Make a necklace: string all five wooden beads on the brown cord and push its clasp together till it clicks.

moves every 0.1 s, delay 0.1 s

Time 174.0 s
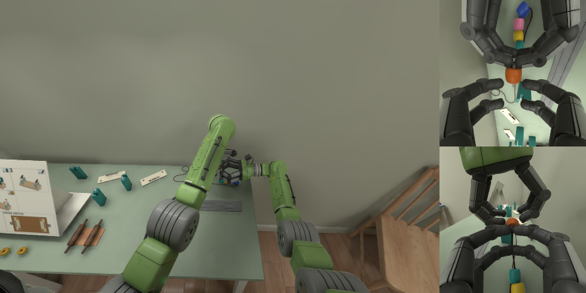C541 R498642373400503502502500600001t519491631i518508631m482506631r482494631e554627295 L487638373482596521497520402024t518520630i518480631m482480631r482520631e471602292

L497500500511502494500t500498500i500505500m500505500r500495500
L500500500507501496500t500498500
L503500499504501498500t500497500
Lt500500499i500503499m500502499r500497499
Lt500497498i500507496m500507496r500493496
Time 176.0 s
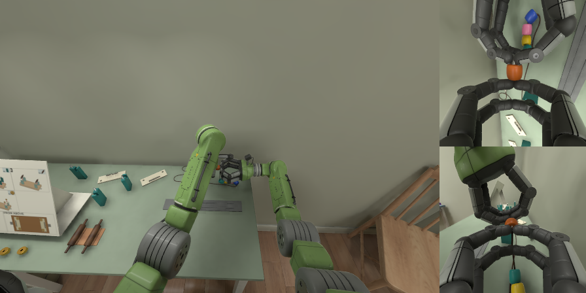C541 R499642373400503502502500600001t519491631i518508631m482506631r482494631e554627296 L487638373492592537497537407000t518507629i518494630m482494629r482505630e466611284

hold
Rt499508495m500488492r500512492
Rt500503496i500494495m500495495r500505495
Rt500498499i500502499m500504499r500496499
Rt500495500i500505500m500508500r500492500
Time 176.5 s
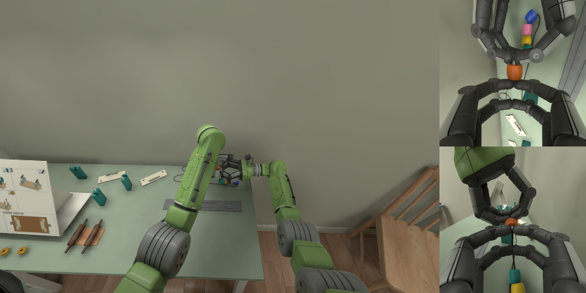C541 R499642373400503502502500600001t518491631i518508631m482506631r482494631e554627296 L487638373492592537497537407000t518508630i518495630m482494630r482505630e466611284

Ri500506500
hold
Rt500499500i500502500r500498500
hold
Rt500496500i500504500m500504500r500496500 L500498499500500501500
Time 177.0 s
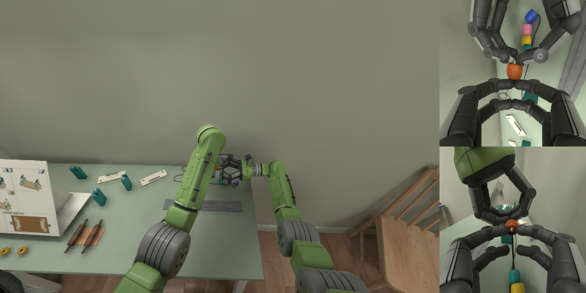C541 R498642373400503502502500600011t518486631i518514630m482513631r482487631e554627296 L487638373492592537497537407000t518508630i518495630m482494630r482505630e466611284

Rt500491500i500509500m500510500r500490500 L500497499500500505500
Rt500490500i500510500r500490500 L500495499500500509500
Ri500507500 L500493499500500514500
L500491499500500518500
L500490499500500519500
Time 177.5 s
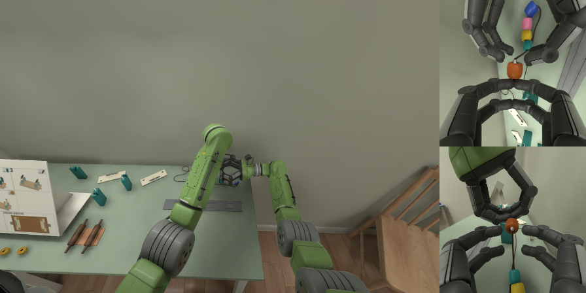C541 R499642373400503502502500600029t519477631i518522631m482522631r482478631e554627296 L487636374481591537492536407000t518508630i518495630m482494630r482505630e470610285

L500490499501500519500e518497506
Re500497501 L499491499501500519500e517500506
L497492498500500519500
L497491498500500519500
L496493498500500520500
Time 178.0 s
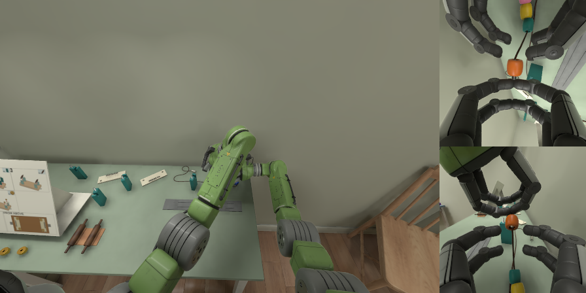C541 R498642373400503502502499600031t519476631i518523631m482523631r482476631e554627296 L485631374451578537480532407000t518508630i518495630m482494630r482505630e478608288

L495493499500500520500
L495493499500500518500
L495494499501500517500
L495495499501500514500
L496497499500500510500
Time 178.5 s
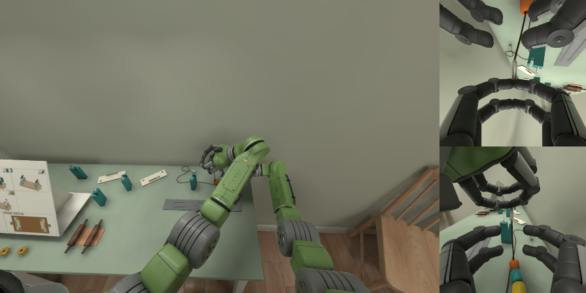C541 R498642373400503502502500600031t519476631i518523631m482523631r482476631e554627296 L482627373427557537471523407000t518508630i518495630m482494630r482505630e484608289

L497498499500500506500
hold
L499499499501500499500
L500500498500500495500
L502502498500500491500
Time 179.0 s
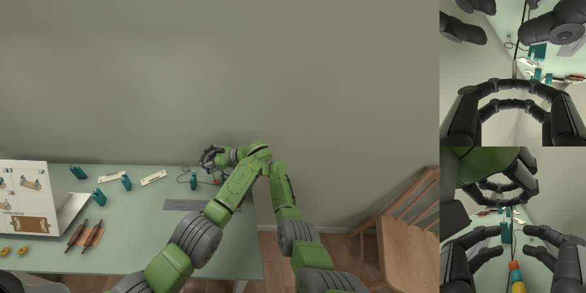C541 R498642373400503502502500600031t519476631i518523631m482523631r482476631e554627296 L481626374422550537469520407000t518508630i518495630m482494630r482505630e485609289

L503503499500500487500
L503505499500500484500
L503505499500500482500
L503506499500500482500
L502506499500500482500
